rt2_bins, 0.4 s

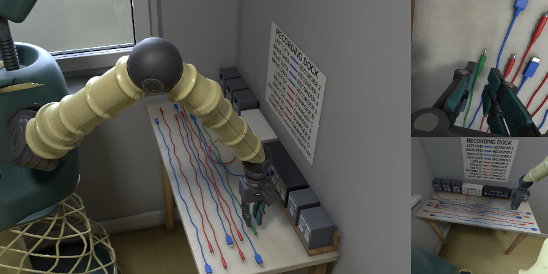R 630 -465 809, 0 0 -100, -99 11 0, 21. Base. Camera 76 -1419 1904, 31 75 -59, 92 -38 0

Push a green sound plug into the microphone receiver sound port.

0 128 128 125 128 128 128 206 128 128 128
